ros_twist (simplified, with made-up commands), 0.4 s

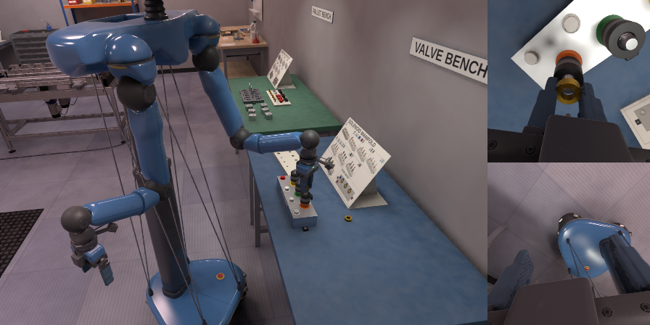R 43 -513 152, 0 0 -100, -99 12 0, 94. L 539 163 159, 0 0 -100, 32 95 0, 29. Base. Camera 761 -950 959, -35 78 -52, 92 40 -3

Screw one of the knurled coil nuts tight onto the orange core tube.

right_twist: {linear: {x: 0.000, y: 0.000, z: 0.000}, angular: {x: 0.00, y: 0.00, z: 0.00}}
right_gripper: {position: 0.094}
left_twist: {linear: {x: -0.001, y: 0.002, z: -0.023}, angular: {x: 0.00, y: 0.00, z: 0.00}}
left_gripper: {position: 0.000}
cmd_vel: {linear: {x: 0.000, y: 0.000}, angular: {z: 0.000}}
